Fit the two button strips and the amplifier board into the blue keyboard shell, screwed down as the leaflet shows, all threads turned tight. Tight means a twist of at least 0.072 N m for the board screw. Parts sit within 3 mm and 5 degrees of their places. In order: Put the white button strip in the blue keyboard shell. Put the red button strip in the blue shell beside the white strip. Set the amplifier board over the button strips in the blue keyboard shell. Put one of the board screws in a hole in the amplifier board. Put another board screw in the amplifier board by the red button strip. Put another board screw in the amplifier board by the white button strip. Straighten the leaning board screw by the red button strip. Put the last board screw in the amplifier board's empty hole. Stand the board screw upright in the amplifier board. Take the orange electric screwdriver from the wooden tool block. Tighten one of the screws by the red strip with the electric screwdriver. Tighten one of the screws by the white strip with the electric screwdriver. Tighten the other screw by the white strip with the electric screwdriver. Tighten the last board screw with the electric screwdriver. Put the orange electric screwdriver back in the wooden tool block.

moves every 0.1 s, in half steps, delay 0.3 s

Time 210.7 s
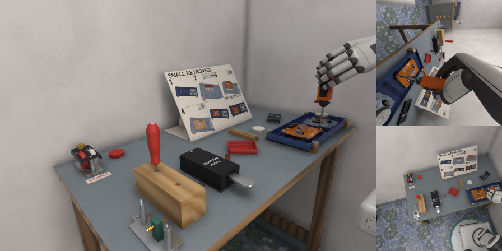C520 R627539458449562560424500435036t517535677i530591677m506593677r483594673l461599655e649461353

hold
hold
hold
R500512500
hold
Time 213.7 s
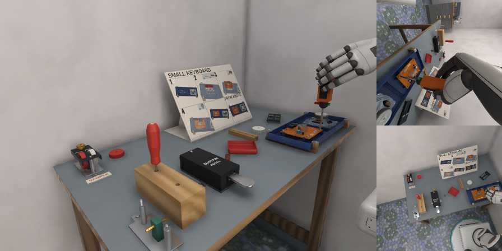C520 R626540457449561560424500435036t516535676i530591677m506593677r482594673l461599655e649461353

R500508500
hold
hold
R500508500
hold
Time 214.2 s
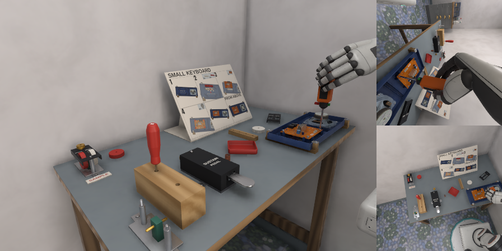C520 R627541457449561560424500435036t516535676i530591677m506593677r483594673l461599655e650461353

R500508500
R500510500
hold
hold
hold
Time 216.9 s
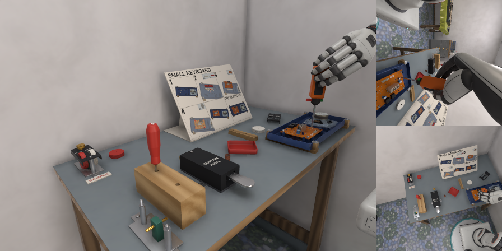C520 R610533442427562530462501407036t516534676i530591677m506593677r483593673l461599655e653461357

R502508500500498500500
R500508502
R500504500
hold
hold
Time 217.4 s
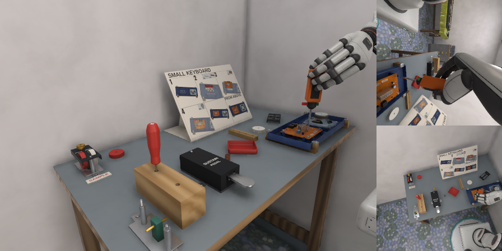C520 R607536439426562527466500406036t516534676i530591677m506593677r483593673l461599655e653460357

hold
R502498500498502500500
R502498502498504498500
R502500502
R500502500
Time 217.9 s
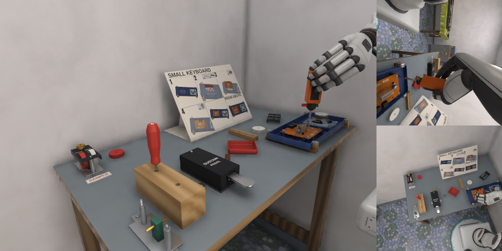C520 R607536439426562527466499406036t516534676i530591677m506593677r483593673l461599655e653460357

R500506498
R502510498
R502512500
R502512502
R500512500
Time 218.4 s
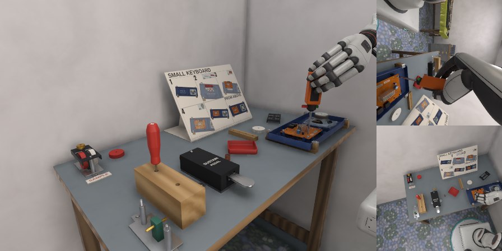C520 R607538439427563527465499406036t516534676i530591677m506593677r483593673l461599655e653460358

R500512498
R502512500
hold
hold
hold
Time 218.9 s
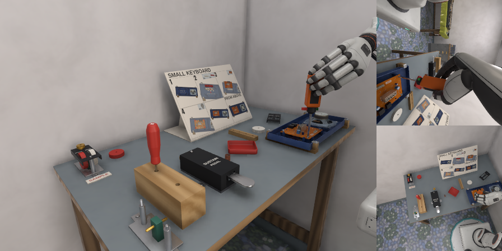C520 R607540439427562527465499407036t515534676i530591677m506593677r482594673l461599655e653460359

hold
R500512500
hold
hold
hold
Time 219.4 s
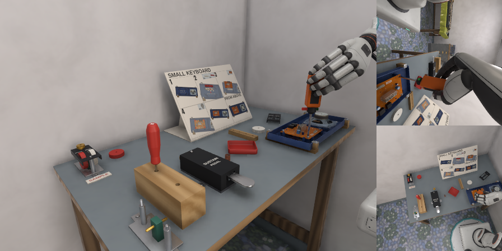C520 R607540439426562527465499407036t515534676i530591677m506593677r482594673l461599655e653460359

hold
hold
hold
R500510500
hold
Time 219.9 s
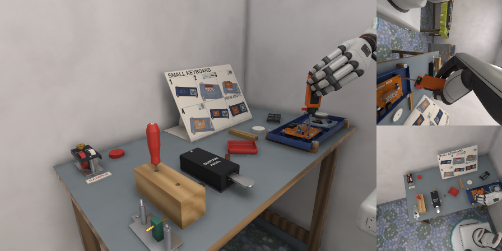C520 R607540439426562527465499406036t515534676i530591677m506593677r482594673l461599655e653460359

R500510500
hold
hold
R500510500500500498500
hold
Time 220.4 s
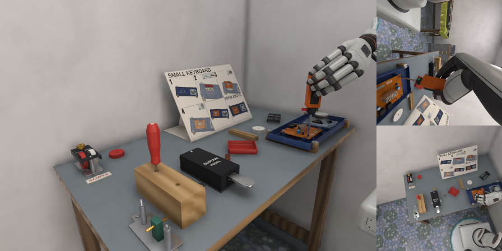C520 R607540439427562527465499406036t515534676i530591677m506593677r482594673l461599655e653460359

hold
hold
hold
hold
hold
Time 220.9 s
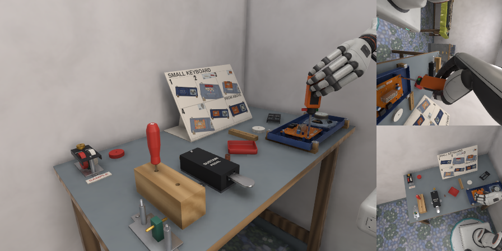C520 R607540439427562527465499407036t515534676i530591677m506593677r482594673l461599655e653460359

hold
hold
hold
R500508500
hold
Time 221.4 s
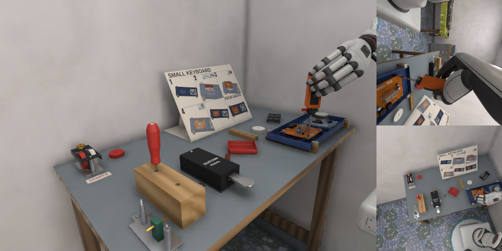C520 R607541439427562527465499407036t515534676i530591677m506593677r482594673l461599655e653460359

hold
hold
hold
hold
R500508500
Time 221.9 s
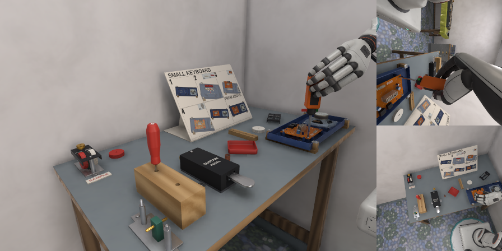C520 R607541439427562527465499406036t515534676i530590677m506593677r482594673l461599655e653460359

hold
R500508500
R500510500
hold
R500508500
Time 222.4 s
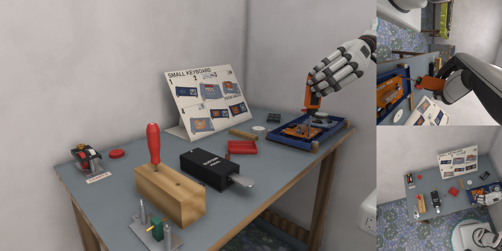C520 R607541439426562526466499406036t513533677i530589676m506593676r483593672l461599655e653460360

hold
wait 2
R502502500502500498500
R502496500502494498500
R503496504502484498500
R503496506500476500500
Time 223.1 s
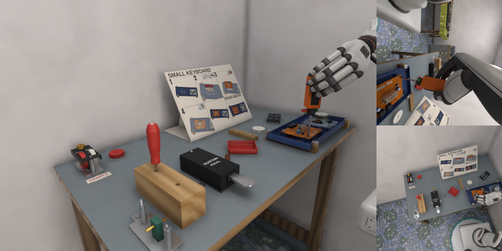C520 R607541439426563525467498406036t513533677i530588676m506593676r483593672l461599655e653460361

R503496506500472500500
R501496506500472502500
R501494504500482502500
R500492502500494500500
R500488498
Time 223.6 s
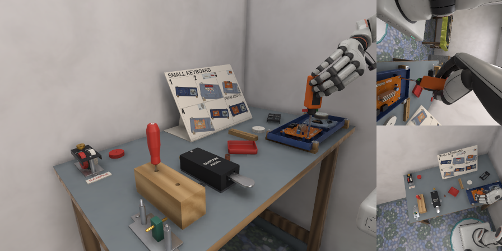C520 R607540439423563508489499401036t515534676i530590677m506594677r483594673l461599655e654461372

R498484500
R491478509500506502500
R481476519500510502500
R465478534500518500500
R452480547500524500500
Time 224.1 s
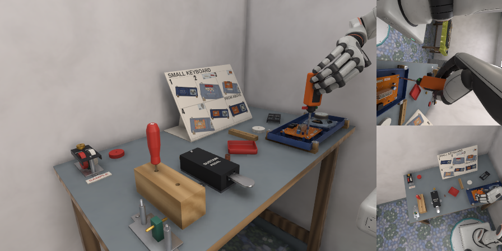C520 R606537440422563507490499400036t515534676i530591677m506594677r483593673l461599655e654461372

R453486549502526500500
R456494545502526502500
R467498533502520502500
R479500521502514502500
R492504511
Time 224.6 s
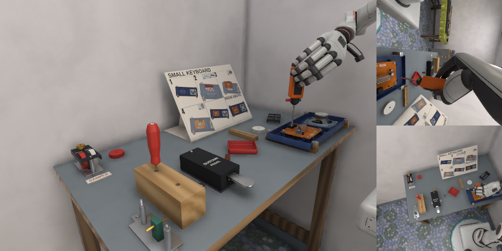C520 R594533453426564522471499404036t515534676i530591677m506594677r483593673l461599655e653461373

R500508502
R504508497
R502506498
hold
R502500500
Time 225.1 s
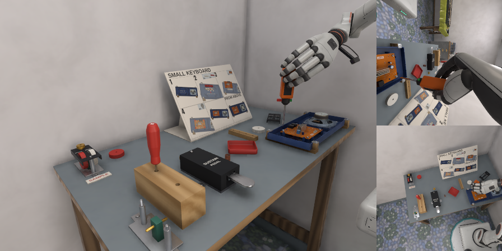C520 R591535456427563527465499406036t515534676i530591677m506594677r483593673l461599655e653461374

hold
R502498498
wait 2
R502498500500502498500
R502498500498504498500
R500498500
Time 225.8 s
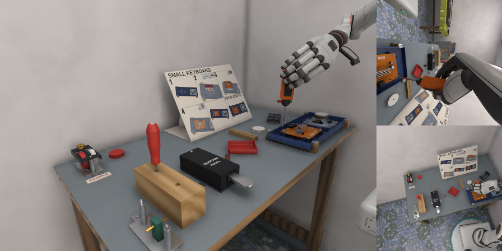C520 R591536456427563527465499406036t515534676i530591677m506594677r483593673l461599655e653461374

R502502500
R502506500
R502510498
R500512498500500498500
R500512500
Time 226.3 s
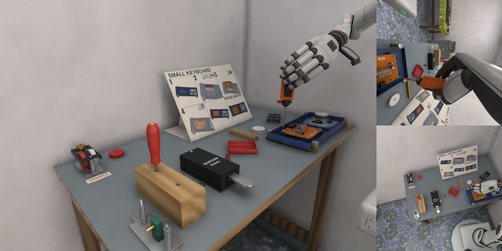C520 R592537456428564527463498407036t515534676i530591677m506594677r483593673l461599655e653461374

R502510500
R502512498
R502512498
hold
hold
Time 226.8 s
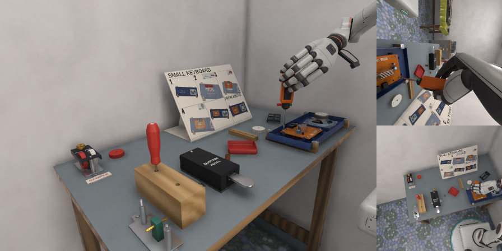C520 R591539456428564527463498407036t514535676i530591677m506594677r482594673l461599655e653461375

hold
hold
hold
R502512500
hold
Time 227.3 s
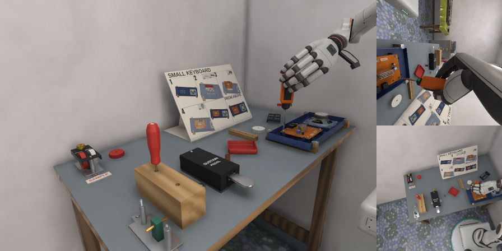C520 R592540456428564527463498407036t514535676i530590677m506594677r482594673l461599655e653461375

hold
hold
hold
hold
R500510500
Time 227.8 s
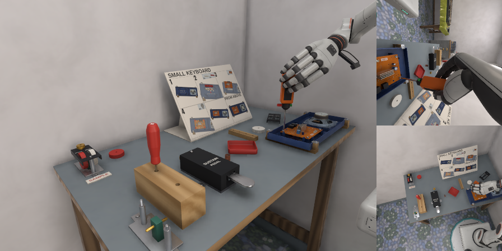C520 R592540456428564527463498407036t514535676i530590677m506594677r482594673l461599655e653461375

hold
hold
hold
hold
hold
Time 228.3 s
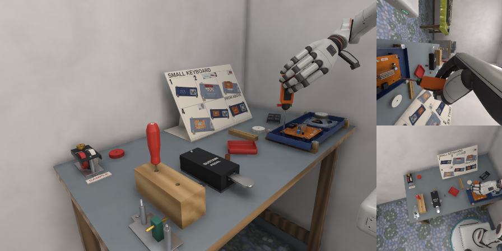C520 R592540456428564527463498407036t514535676i530590677m506594677r482594673l461599655e653461375

hold
hold
R502510500
hold
hold
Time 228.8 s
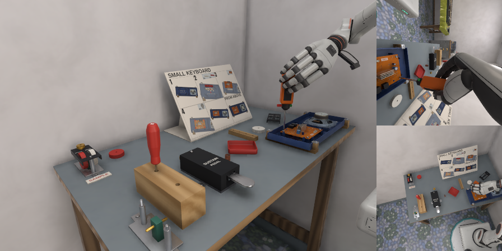C520 R592540456428564527463498407036t514535676i530591677m506594677r482594673l461599655e653461375

hold
hold
hold
hold
R500508500
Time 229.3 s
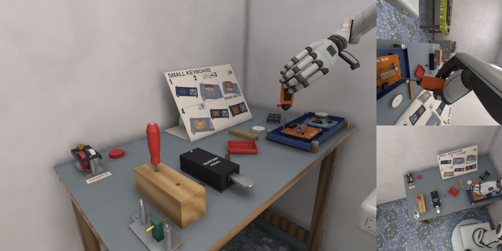C520 R592540456428564527463498407036t514535676i530591677m506594677r482594673l461599655e653461375

hold
hold
hold
hold
R500508500
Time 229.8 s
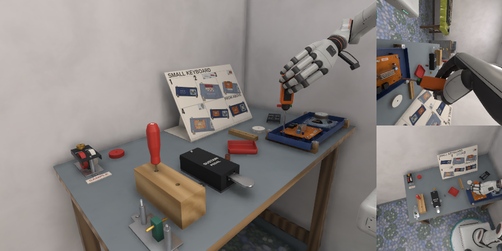C520 R592540456428564527463498407036t514535676i530591677m506594677r482594673l461599655e653461375

hold
R502508500
hold
hold
hold
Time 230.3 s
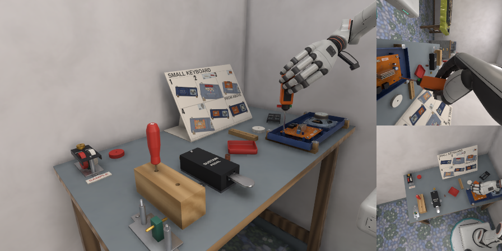C520 R592541456428564527463498407036t514534676i530590677m506594677r482594673l461599655e653461375

hold
hold
hold
R500500500502500498500
R502494500502494500500
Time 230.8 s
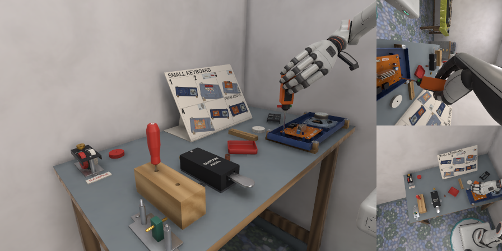C520 R592541456428564526465498406036t512533677i530588676m506593676r483593672l461599655e653461376

R502494502502486500500
R503496506502478500500
R503496506500474500500
R503496506500474500500
R501494504500482500500
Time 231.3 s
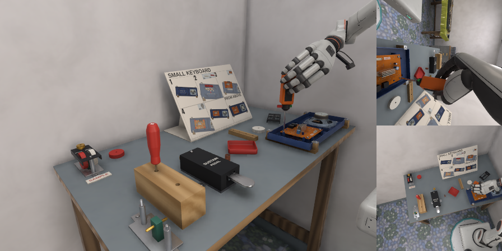C520 R592541456425564518476499403036t515534676i530590677m506594677r483593673l461599655e652462382

R500490500500492500500
R500486498
R499484496
R485480484500496502500
R469476468500494502500
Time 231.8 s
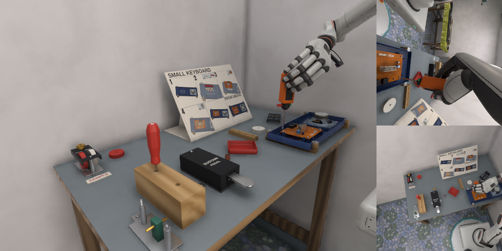C520 R592539457424564507489499401036t515534676i530591677m506594677r483593673l461599655e651464388

R450476449500490500500
R436476435500486500500
R427478428500484500500
R426478426500484500500
R426478426500484502500
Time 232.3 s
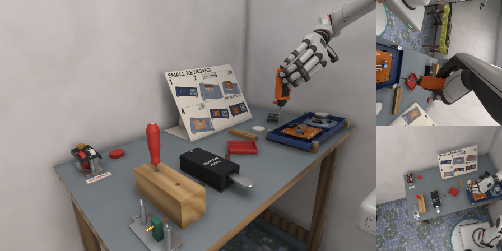C520 R581533446423564502497499400036t515534676i530591677m506594677r483593673l461599655e650462382

R426478426498484502500
R424478426498484502500
R427480428498484502500
R426482424498484502500
R426486426500484502500
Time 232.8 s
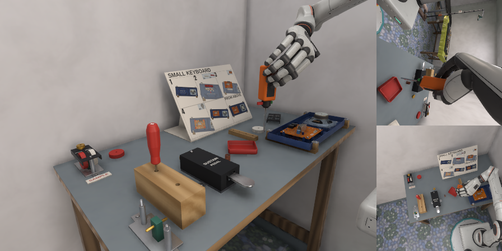C520 R561528426425565491511499401036t515535676i530591677m506594677r483593673l461599655e648461375

R424486426501484504500
R424488426499484504500
R424492426498484502500
R424494426498484502500
R424494426498484502500
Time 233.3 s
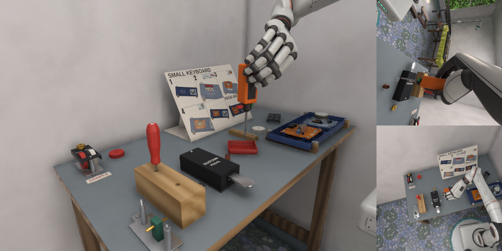C520 R540525404427565480526499403036t515535676i530591677m506594677r483593673l461599655e644461375

R427498428498486502500
R424500424499486504500
R425500428499484504500
R425500428499484504500
R424502426498484502500
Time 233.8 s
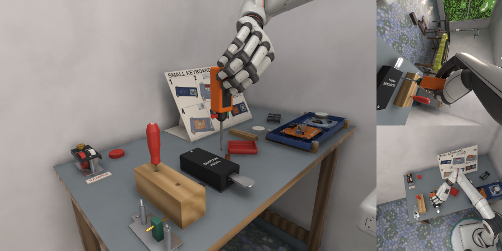C520 R519525383431565469540499408036t515535676i530591677m506594677r483593673l461599655e632464378

R429500430498486502500
R434500437499488504500
R453504454499490504500
R474508474
R490504489
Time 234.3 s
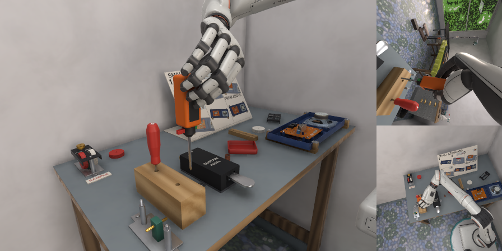C520 R499526363436565459553499415036t515535676i530591677m506594677r483593673l461599655e615471379

hold
hold
hold
R502498500500498502500
hold
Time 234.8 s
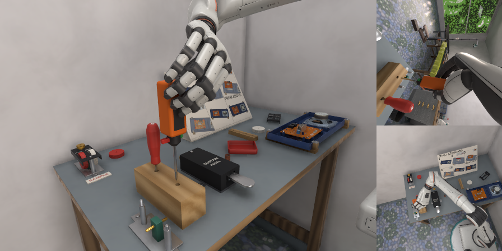C520 R495527359436564458554499416036t515535676i530591677m506594677r483593673l461599655e611472379

R502502502504500497500
R502506502505498495500
R502508502505498495500
R502510502506498497500
R504512501
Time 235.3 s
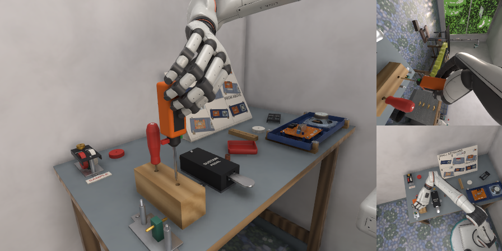C520 R495529360438566458556500417036t515535676i530591677m506594677r483593673l461599655e610473379

R504512499500500500500
hold
R502510502
hold
hold
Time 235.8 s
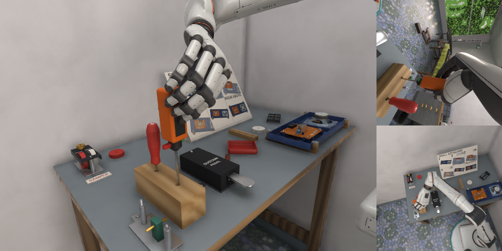C520 R495531360439568459556501417036t514535676i530590677m506594677r482593673l461599655e609474379

R500500502
R500492502
R502486502
R504480501
hold
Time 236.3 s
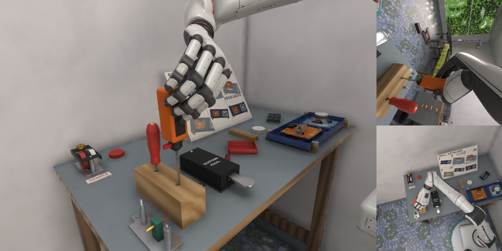C520 R494531360439568459556501417036t515535676i530591677m506594677r483593673l461599655e609474379

R504492499
hold
hold
hold
hold
hold
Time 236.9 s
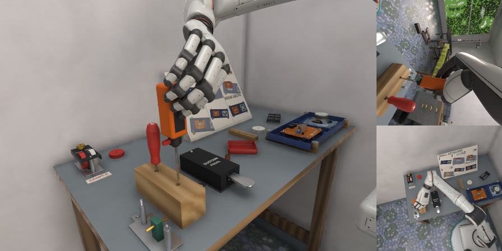C520 R494529360439568459556501417036t515535676i530591677m506594677r483593673l461599655e609474379

R506494501
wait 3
R504502499498500502500
R504508499496502503500
R504510499496502503500
R504510499496500503500
